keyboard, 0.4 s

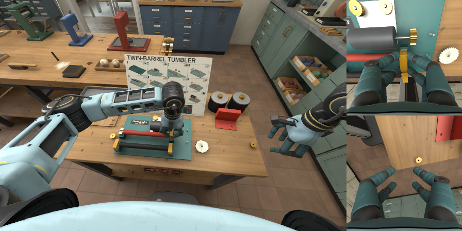R 360 407 173, 0 100 0, 29 0 96, 35, tips 19 -26 131, 19 26 131, -19 26 131, -19 -26 131. L -7 495 265, -3 100 -1, 99 2 -14, 9, tips 18 10 130, 19 -15 130, -19 -13 131, -19 12 130. Base. Camera 582, 0 81 58, 100 0 0

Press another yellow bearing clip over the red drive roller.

R> x1 L> f7 x9 thumb 0 1 1 middle 0 0 -1
